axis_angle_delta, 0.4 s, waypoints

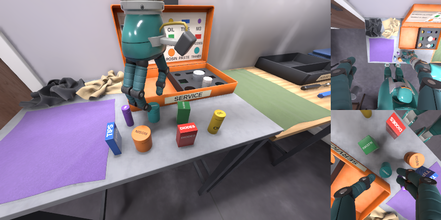R 403 -46 77, 0 0 -100, -70 71 0, 46, tips 0 -32 145, 12 31 146, -12 31 147. L 483 147 470, 0 0 -100, 0 -100 0, 126, tips 0 75 145, 12 -74 147, -12 -74 147. Base. Head -15 42. Camera 189 -22 227, 72 -19 -67, -26 -97 0

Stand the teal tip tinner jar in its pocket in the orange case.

right position: 0.1 0.0 -2.7; rotation: 0.55 -0.83 0.04 0.1; gripper: 4.6; thumb: 0.0 0.0 0.0; index: 0.0 0.0 0.0; middle: 0.0 0.0 0.0
left position: 0.1 0.0 -0.1; rotation: 0.72 -0.39 0.58 0.3
base: 0.0 0.0 0.0
head: 0.2 -0.1
